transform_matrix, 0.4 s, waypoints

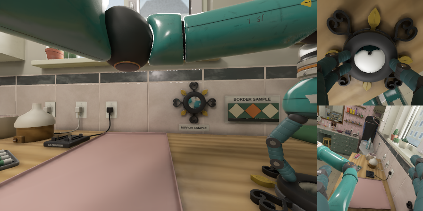R 425 -203 1333, 5 100 -7, 95 -2 32, 126, tips 0 -75 146, 12 74 147, -12 74 147. L 368 -214 895, 1 -1 -100, -66 -75 0, 62, tips 0 40 146, 12 -39 146, -12 -39 146. Base. Head 6 0. Camera 186 11 1001, 99 11 0, 11 -99 0
right matrix: -0.322 0.945 0.047 0.425 0.083 -0.022 0.996 -0.203 0.943 0.325 -0.072 1.333; gripper: 0.126; thumb: 0.000 -0.075 0.146; index: 0.012 0.074 0.147; middle: -0.012 0.074 0.147
left matrix: 0.752 -0.659 0.010 0.368 -0.659 -0.752 -0.010 -0.214 0.014 0.001 -1.000 0.895; gripper: 0.062; thumb: 0.000 0.040 0.146; index: 0.012 -0.039 0.146; middle: -0.012 -0.039 0.146
base: 0.000 0.000 0.000
head: 0.111 -0.001

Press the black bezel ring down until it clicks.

right matrix: -0.322 0.946 0.047 0.427 0.082 -0.022 0.996 -0.204 0.943 0.324 -0.071 1.333
left matrix: 0.752 -0.659 -0.002 0.369 -0.659 -0.752 -0.016 -0.213 0.009 0.014 -1.000 0.893; index: 0.012 -0.040 0.148; middle: -0.012 -0.040 0.148
